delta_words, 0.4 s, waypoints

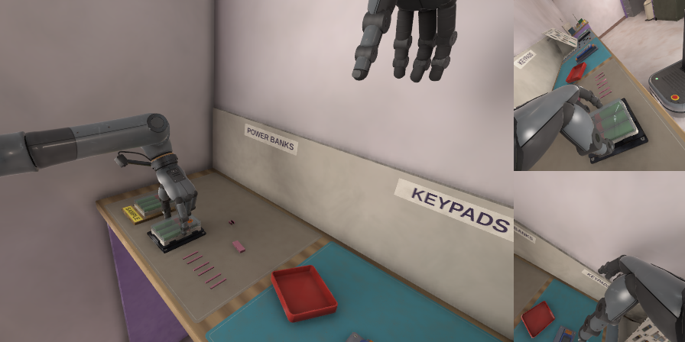R 167 16 370, 0 100 0, 79 0 62, 96, tips 17 -13 122, 29 106 124, 6 107 125, -18 107 121. L -173 417 580, -1 100 -1, -78 0 62, 41, tips 16 -9 124, 27 -87 125, 6 -45 63, -14 -43 56. Camera 457, 3 42 91, 100 -7 0

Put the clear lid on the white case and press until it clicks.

R right 0 L left 1 down 1 away 5 tipaway 0 close 15t502485499i499513500m500500500r500500500
